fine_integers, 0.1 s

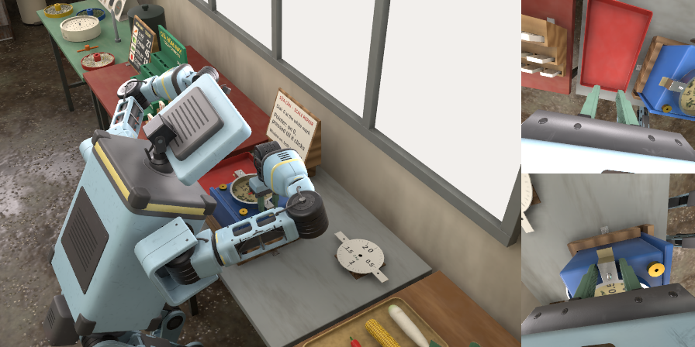R 444 -45 179, -1 1 -100, -100 0 1, 39. L 426 321 265, 1 0 -100, -1 -100 0, 30. Base. Camera -245 -1228 1397, 38 68 -62, 86 -50 -2
44408,-4456,17919,-22166,22225,211,3943,42633,32108,26451,-31408,180,-116,2964,0,0,0

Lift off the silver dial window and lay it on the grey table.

44416,-4454,17915,-22163,22229,212,424,42660,32114,26426,-31408,181,-114,2964,-1,-3,0
